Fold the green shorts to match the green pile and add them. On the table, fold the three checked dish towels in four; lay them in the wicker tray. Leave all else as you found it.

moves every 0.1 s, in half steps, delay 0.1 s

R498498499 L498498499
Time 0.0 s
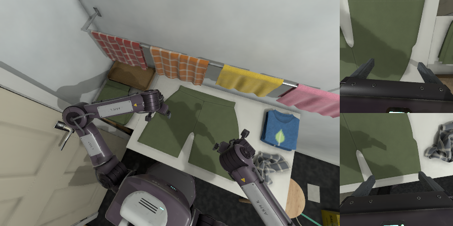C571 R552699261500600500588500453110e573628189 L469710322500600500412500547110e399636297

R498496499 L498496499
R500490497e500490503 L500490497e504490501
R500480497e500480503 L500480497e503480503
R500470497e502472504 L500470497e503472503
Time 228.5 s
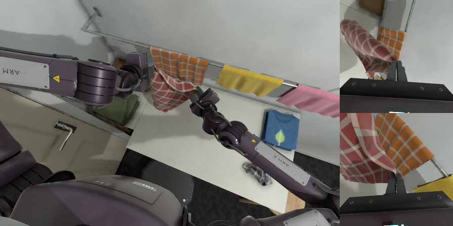C571 R519657332485549586569443545002e588608221 L474618337523567571509426567002e390546294

R503474508493482478500 L477512502497494500500
R503476508493482475500 L476518500497494500500
R503476508493482475500 L476522500497494500500
R503474508493482475500 L476526500497494500500
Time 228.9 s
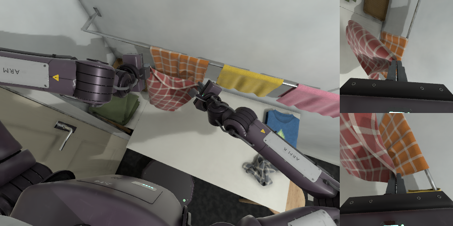C571 R521652334483556581551435556002e588604224 L469621338519569570506428569002e388547295

R502474507493482478500 L475532502499494502500
R502476507493482478500 L475536502499494502500
R502476507493482475500 L476536500497494500500e499512507
R502476507493482475500 L476538500496494502500
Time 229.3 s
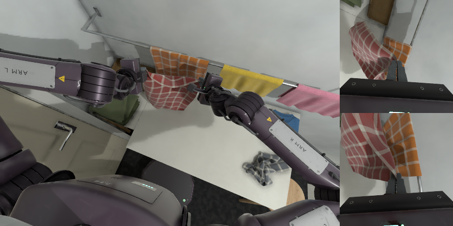C571 R522647336482563575530431566002e587600229 L465628339515570570504429570002e387550297

R500476506494482476500e490476533 L476542497496494502500
R500476506494482476500 L476542497497494500500
R499482504495486482500 L480532499
R497488503496492489500 L487522499500498500500
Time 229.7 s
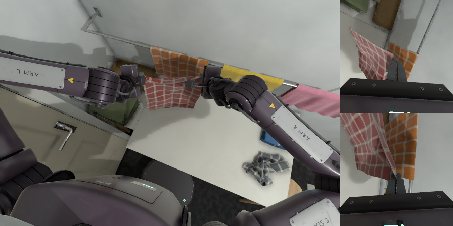C571 R523642338485570570507431572002e585595236 L460637339511572568501431573002e387553299

R498492499498496493500 L491510498
hold
hold
L500498497
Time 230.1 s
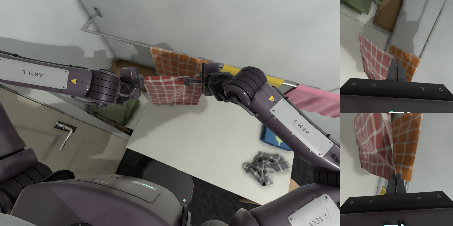C571 R522640339486572567500432573002e584594238 L458640339511572568500431573002e386555299

hold
hold
hold
hold
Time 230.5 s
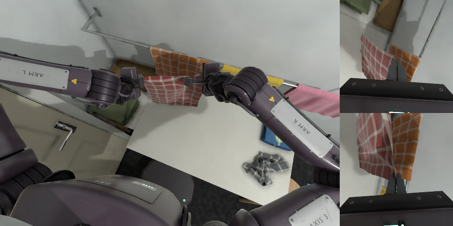C571 R523640339486572568500432573002e584594238 L458640339511572568501431573002e386555299

hold
hold
hold
hold
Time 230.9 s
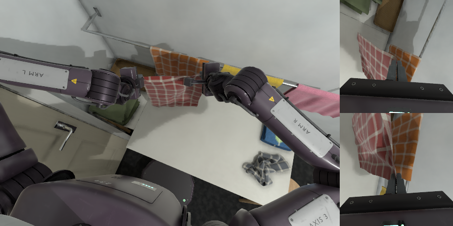C571 R522640339486572568500432573002e584594238 L458640339511572568501431573002e386555299

hold
hold
hold
hold
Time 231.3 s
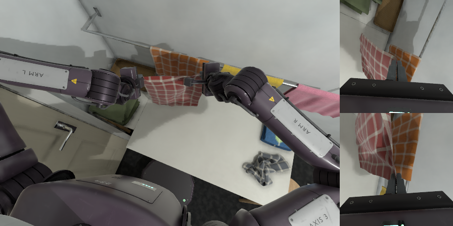C571 R523641339486572568500432573002e584594238 L458640339511572568501431573002e386555299

hold
hold
hold
hold
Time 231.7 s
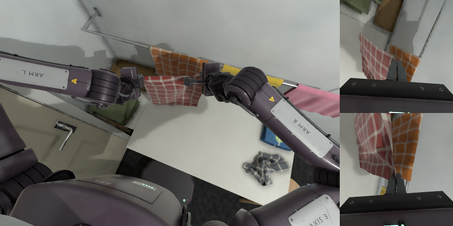C571 R523640339486572568500432573002e584594238 L458640339511572568501431573002e386555299

hold
hold
hold
hold
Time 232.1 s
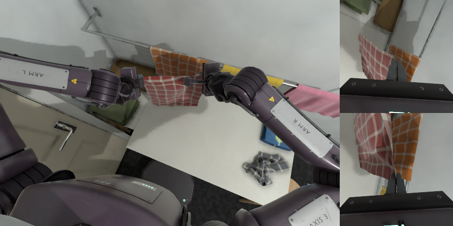C571 R523640339486572568500432573002e584594238 L458640339511572568501431573002e386555299

hold
hold
R497500497 L497500497
R497510497e499512504 L497512497e500512500
R497526497e499528504 L498528496e503530500
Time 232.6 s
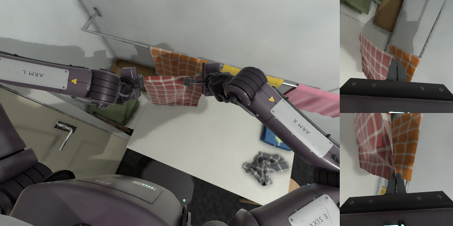C571 R522641339486572568500432573002e584594238 L458641339511572568500431573002e386555299

R498538499e499540502 L500538497e502542501
R498540499e499542502 L498538499e500544503
R500532497e499538502 L498532499e500538500
R500518497e500524503 L500518497e500524500
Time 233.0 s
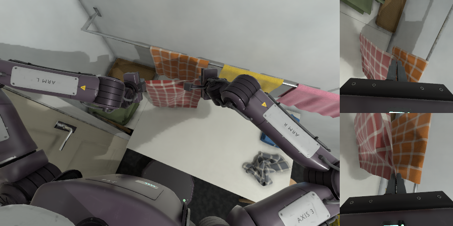C571 R522650339486572567500432573002e584601238 L458649340511572568501431573002e386563300

L498504496
hold
hold
hold
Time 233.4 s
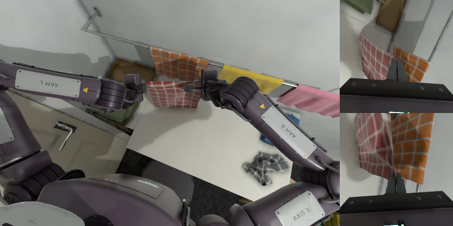C571 R523651339486572568500432573002e584604238 L458651339511572568501431573002e386565299

hold
hold
hold
hold
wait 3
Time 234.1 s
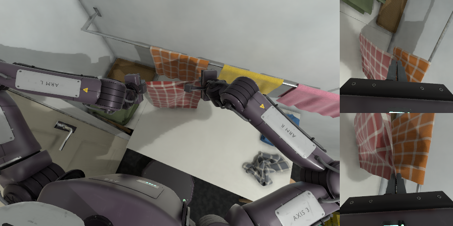C571 R522651339486572568500432573002e584604238 L458651339511572568501431573002e386565299

R498498496 L498500496497500500500
R499506483497500500500 L499508483496500499500
R499516467493500499500 L498516469494500500500
R498526456490498499500 L497526455490500499500
R499534449486498501500 L498534448487500499500
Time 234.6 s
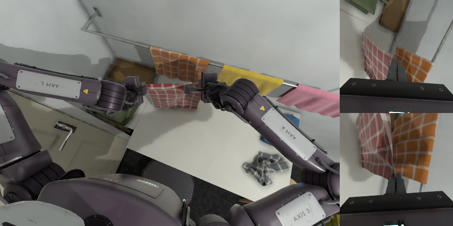C571 R522653336486574566500434575002e585604237 L458653336511574566501433575002e387566300

R499540446484500500500 L498540448486500501500
R498544451484500500500 L498544451483500501500e515512510
R498546453484500500500 L497546452484498500500
R500544452484500500500 L498546451484500500500
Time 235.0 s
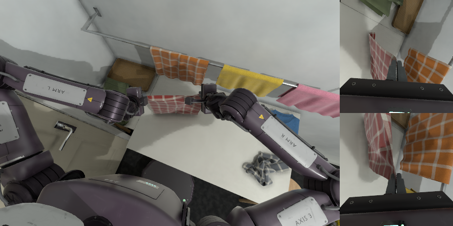C571 R523662325486581557500442582002e586606233 L458661325511581558501442581002e389568302

R498544451484500500500 L498544451484500500500
R498544451484500500500 L498544451484500500500
R498544451482500500500 L498544451483500501500
R498544451482500500500 L498544451483500501500
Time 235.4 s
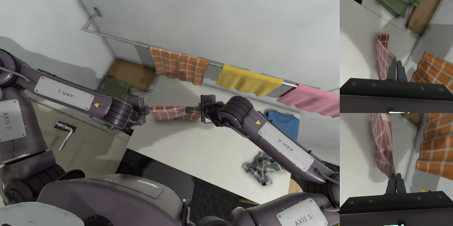C571 R523672315486587547500452588002e587608231 L458672315510587548500452588002e392573305

R497544452484500500500 L500544452484500500500e509524511
R498546453484500500500e501504496 L500544452483500498500e506526508
R500544452484500500500 L498546451483500498500e508528509
R498542453484500500500 L497546452484500500500e509534511
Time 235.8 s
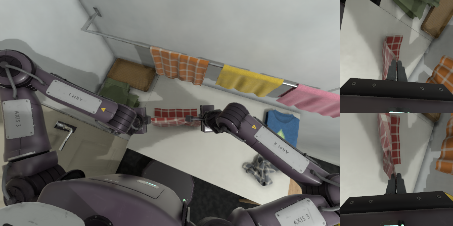C571 R523683304486592536500464593002e587609230 L458682304510593536500464593002e395579307

R497544452484500500500 L498544453484500500500e508534509
R497546452484500500500 L498544453484500500500
R498546453484500500500 L497546452484500500500
R500544455484500500500 L498544453484500500500
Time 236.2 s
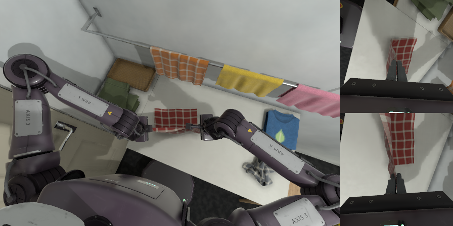C571 R523691295486595526500474596002e587612229 L458691296510596526500474596002e397586309

R499534465487500499500 L499534465487500499500
R498522475492500501500 L497522476492500501500
R498510485494500500500 L498510487
L498502493498500499500
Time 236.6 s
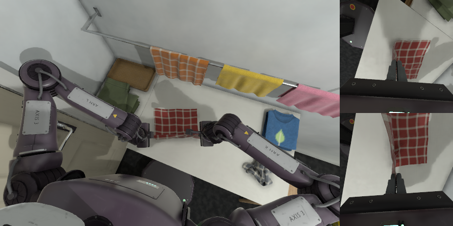C571 R523700287486598516500484599002e587614228 L458700287510598516500484599002e398593310

hold
hold
hold
hold
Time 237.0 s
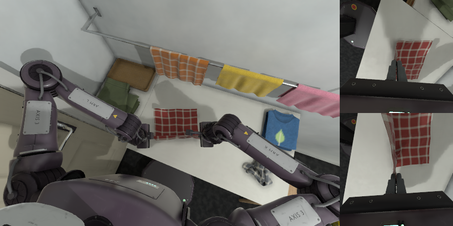C571 R523701286485598514501485599002e587614229 L458701286510598515500485599002e398593310

hold
R497498500
hold
hold
L498500499
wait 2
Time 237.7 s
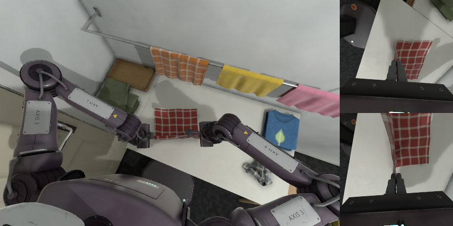C571 R522701286485598515501485599002e587614229 L458701286510598515500485599002e398593310

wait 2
R497504513497500500500 L497502513497500500500
R496508529494500500500 L496508531494502500500
R496512541493500499500 L495514546492502501500e470498495
R493516550490500499500 L494518553490500499500e473500495
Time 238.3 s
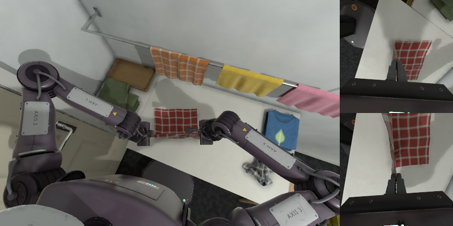C571 R522702289485598512500487599002e585615232 L458702289510599513501487599002e395593310

R497520553490502499500 L494520553490500499500
R496522550493502499500 L495522551490502499500e474522496
R496524547493502499500 L496524550493502499500e479534497
R496526547 L496528550496500499500
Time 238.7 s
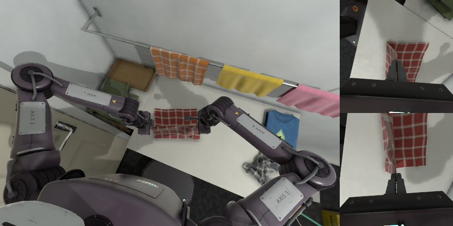C571 R522707301485599505501495600002e579618244 L457706302510599505502495600002e389595309

R496530547497500500500 L495532551497500500500
R497534546496502499500 L496532550497502500500
R497534543496502499500e473510524 L497534546496502499500e507534501
R497536540497502500500e459512541 L497538543496500499500e507540501
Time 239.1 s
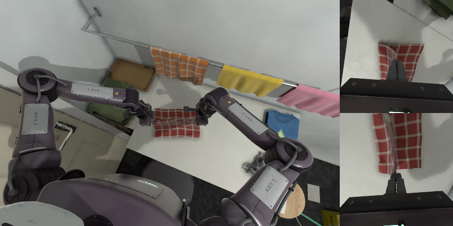C571 R521714312486599501502499600002e572621254 L456714313510599502503498600002e389600309

R497540537496502499500 L496542539496500499500
R497544534496502499500 L497544537497502500500
R496548531497500500500 L497548534497502500500
R499550528497500500500 L498548533496502499500
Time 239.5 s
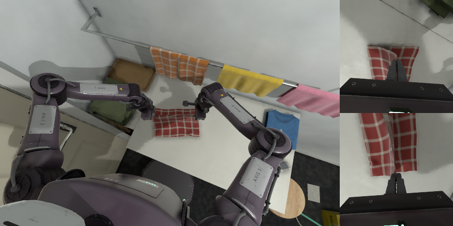C571 R520723321486599498504502600002e563624262 L456723323510599498504502600002e391608309

R500550527496502499500 L499550531494500500500
R499550526496502499500 L499552528496500502500
R497552524497502500500 L499552526497502500500
R497552519496502502500 L497550524
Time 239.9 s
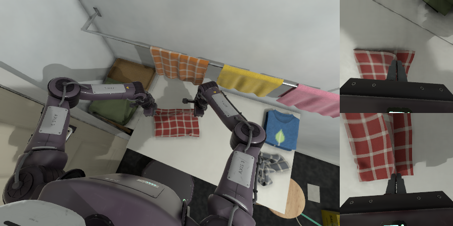C571 R520735327486599495504506600002e550630268 L456735330510599494504506600002e398616309

R499546510496500499500e384524526 L497540516498500499500
R499524510e395518517 L498526509
R501502508e434510506 L499512504500500500500
Re473504500
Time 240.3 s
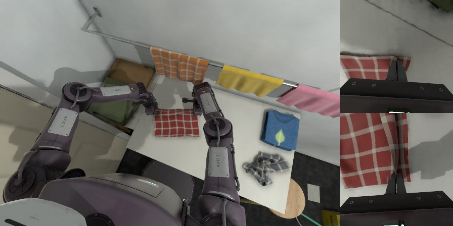C571 R520745332485599492504509600002e528635274 L455744335511599492505508600002e404622308

Re491502498
Re494502498
Re494502498
Re494502498
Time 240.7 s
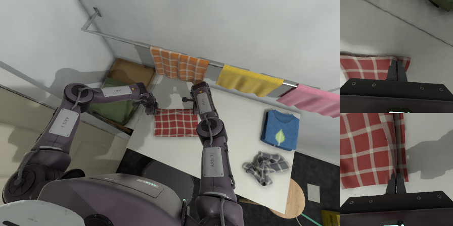C571 R520745333485599492505508600002e526635274 L455745335510599492505507600002e404623308

Re494502498
Re494502498
Re494502498
R499494492500500500515 L500498497500500500507
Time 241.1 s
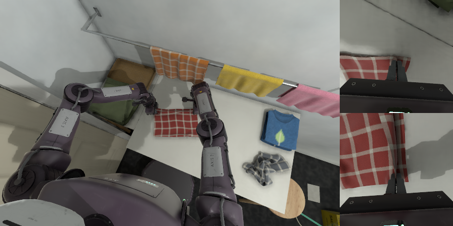C571 R520745333486599492505508600002e526635274 L455745335510599492505507600002e404623308

R499494492502500501507
L498498499
hold
hold
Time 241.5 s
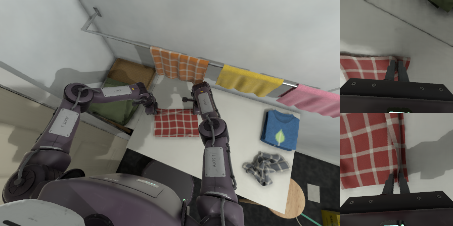C571 R520745333485599493504508600008e527635274 L455745335510599492505508600009e404623308

L500498497500500500497
hold
hold
L500498497500500500509
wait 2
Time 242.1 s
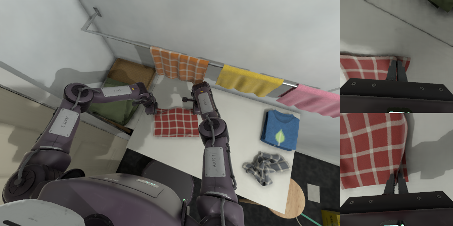C571 R520745333485599493504508600008e527635274 L455745335511599492505508600003e404623308

hold
R499494492500500500513 L500498500502500501513
hold
R499494492500500500526 L500498500500500500513
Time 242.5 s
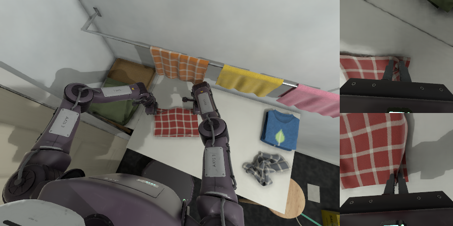C571 R520745333485599493504508600008e527635274 L455745335510599492505507600020e405623308

L499498502
R499484489500500500532 L499486502500500500507
R499464489 L499468504
R502450491500502500516 L500452506500500500506
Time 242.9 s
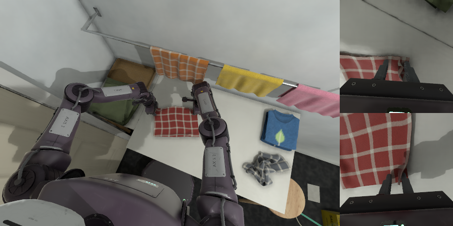C571 R520744332485599493504508600031e529634274 L455744336510599492505508600040e405622308

R501446493 L502444504500502500500
R498450490502510501500 L503448503502510501500
R494456489504524501500 L503456503503524503500
R489464485506532502500 L510464501504532501500
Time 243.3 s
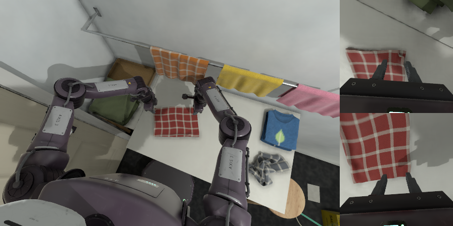C571 R520733332485599494508507599047e544628272 L455733338510599492508507599046e401615310

R487466481505534504500 L518466497504534501500
R483468474505534504503 L521468494503534503503
R478468470506534502500 L524468494504534501500
R475468468506534502504 L527470494504534501505
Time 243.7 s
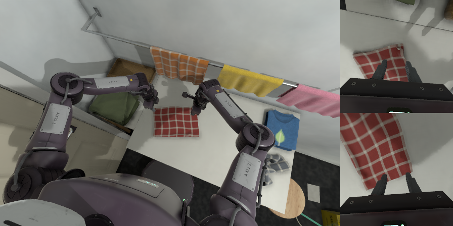C571 R517726328483598502533504594047e557628264 L459725338506600493533504594046e404609311

R473470464505534504500 L528472495506534502500
R472472462505534504500 L531474492506534502500
R470474461506534502500 L532474491504534501500
R469476460506534502500 L533476492504534501500
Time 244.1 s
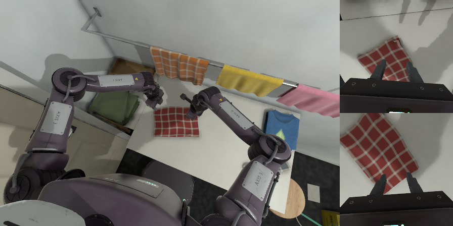C571 R512719321482598511557501582051e566629256 L465719337504600496557501582051e410604311

R469476460505534504500 L532478494504534501500e533496499
R472478462505534504503e512502484 L531480495504534501503e530500497
R472482462506534502500 L528482495506534502500
R472482468506534502504 L530482497506534502504
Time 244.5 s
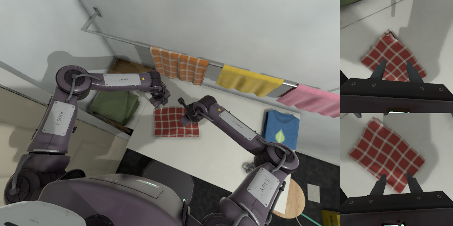C571 R505714313484597520576499564051e570631250 L473715336502600498576500564051e416602311

R475484470506534502500 L527484497504534501500
R477486475504532501500 L523486498504532501500e522502496
R477488477503528503500 L518486500504528501500e515508498
R475490480503526503500 L517488502504526501500e521500497
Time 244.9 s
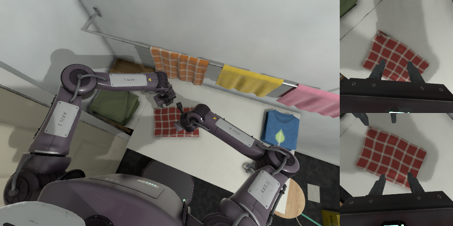C571 R500711306489595528590498543055e570633248 L479711335500600502591499542055e422599310

R475490480504526501500 L519490503503526500500
R475488483504526501500 L520490501503526500500
R475490483504526501500 L519490503504526501500
R473492485504526501500 L519490503504526501500e518504497
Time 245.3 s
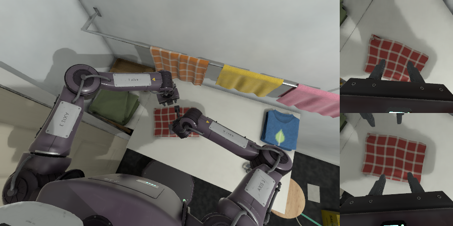C571 R495708303493594532597499523055e567635249 L484709336500600504597499523055e426598309

R475494486504526501500 L516492503504526501500e514510496
R478494489504522501500e476508521 L513494503503522500500
R481496491502516501500e482496521 L507496504502516501500
R490498494502510501500e487494515 L504498501502510501500
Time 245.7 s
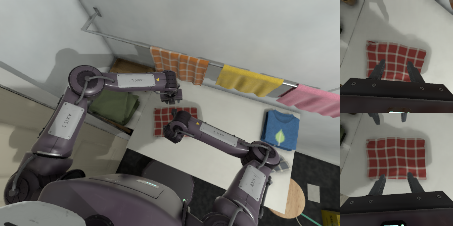C571 R490707300498593536600500506055e562639253 L488708337500600507600499506055e429598308

hold
hold
hold
hold
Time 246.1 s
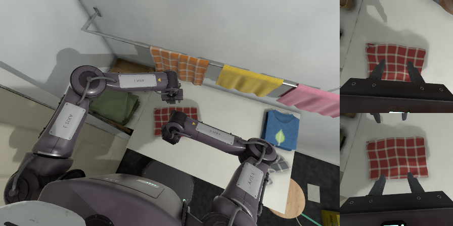C571 R489707299500593537600500500055e560638255 L489708338500600507600500500055e430598308

hold
hold
L497498497
R497498497
R497498497 L497498497
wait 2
L497500497
R498506499e499506502 L497508497e504512498
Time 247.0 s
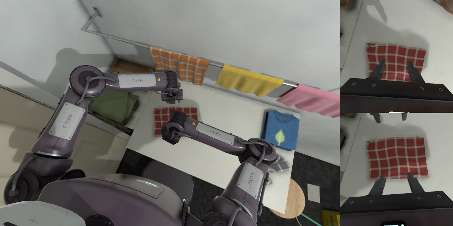C571 R489707299500593537600500500055e560638255 L489708338500600507600500500055e430598308

R498520499e499520502 L498520499e504526498
R498534499e499536502 L500534497e504540498
R498546499e500544500 L500546497e504550498
R498554499e500548497 L498554499e507556498
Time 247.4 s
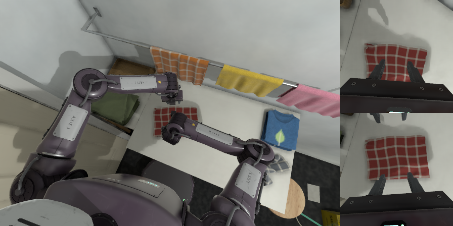C571 R489712299500593537600500500055e560643255 L489713338500600507600500500055e430603308

R498550499e500546497 L498548499e504552498
R498542496e498544499 L497542497e503548500
R498538496e500542500 L497540497e503544500
R497540497e500542500 L498540499e504546498
